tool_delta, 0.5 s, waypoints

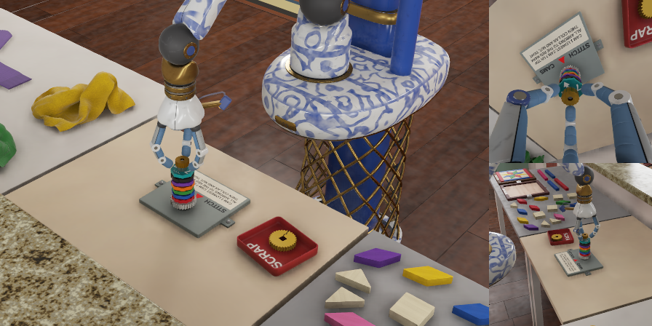R -111 849 1254, -1 100 -1, -18 -1 -98, 39, tips 0 -28 146, 24 14 146, -24 14 146. Base. Camera 980, 1 56 83, 100 -2 0

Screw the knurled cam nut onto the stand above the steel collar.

R500500500499500373501t500500500i500500500m500500500 B500500500
